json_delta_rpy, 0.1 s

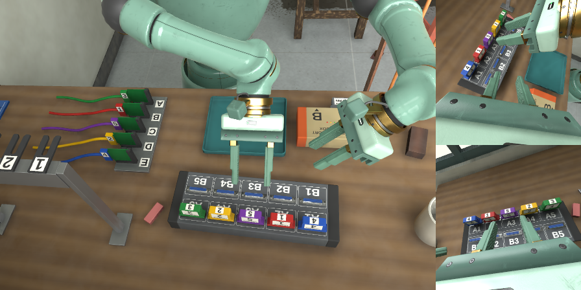R 722 62 123, 74 -12 -66, -18 -98 -3, 49. L 695 192 143, 0 -67 -74, -100 -2 2, 34. Camera 1034 50 724, -55 -7 -83, 4 99 -11

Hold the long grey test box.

{"right": {"position": {"x": 0.1, "y": -0.8, "z": -0.2}, "rotation": {"roll": 0.0, "pitch": -0.6, "yaw": 0.1}}, "left": {"position": {"x": 0.9, "y": 0.2, "z": -0.5}}}
